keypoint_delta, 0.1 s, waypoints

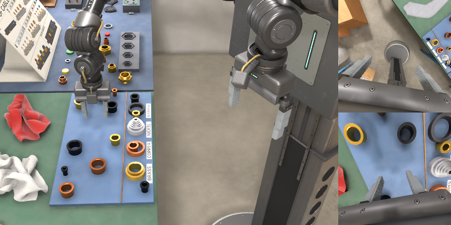R -229 949 1106, 0 100 0, 100 0 6, 56. L 180 555 649, 0 100 0, -60 0 80, 110. Camera 1020, 1 65 76, 100 -2 0

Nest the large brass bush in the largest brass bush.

R470506546499501502499501502 L500501499499500499500500500
